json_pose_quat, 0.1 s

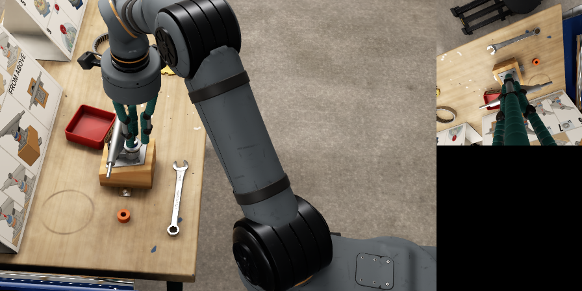R 456 -375 118, 0 0 -100, -36 93 0, 18. Camera 317 417 1076, -1 -63 -77, -100 -4 5
{"arm": {"position": [0.456, -0.375, 0.118], "rotation": [0.000, 0.182, -0.983, 0.000], "gripper": 0.018}}

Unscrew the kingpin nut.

{"arm": {"position": [0.457, -0.379, 0.118], "rotation": [0.004, 0.371, -0.929, 0.002], "gripper": 0.015}}
